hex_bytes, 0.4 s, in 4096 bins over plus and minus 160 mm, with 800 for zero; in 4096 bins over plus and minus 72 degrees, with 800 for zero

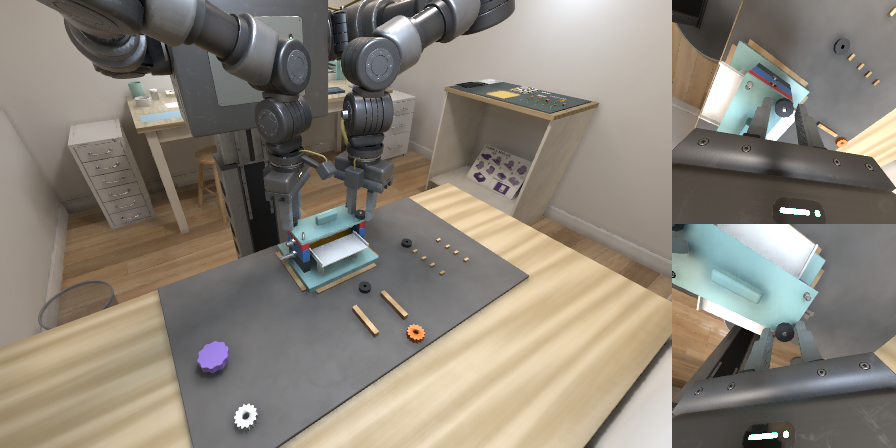R -87 373 520, 0 100 0, -26 0 -96, 33. L 58 372 551, 0 100 0, 82 -1 -58, 33. Base. Camera 497, 1 59 80, 100 -1 0

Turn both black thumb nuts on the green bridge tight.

7FE7FA800802809A9FFFC8028078028087F7AA9FFB800800800
